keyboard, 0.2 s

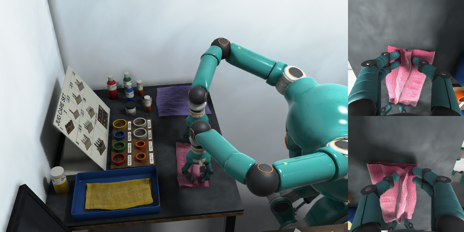R 69 1075 1205, 0 100 0, 99 0 10, 28, tips 0 -23 145, 12 22 146, -12 22 146. L 60 1075 999, -3 100 0, -99 -3 -10, 27, tips 0 23 146, 12 -22 147, -12 -21 146. Base. Camera 1110, -2 61 79, 100 3 0

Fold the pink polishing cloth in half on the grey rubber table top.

R> a5 r7 L> a9 j1
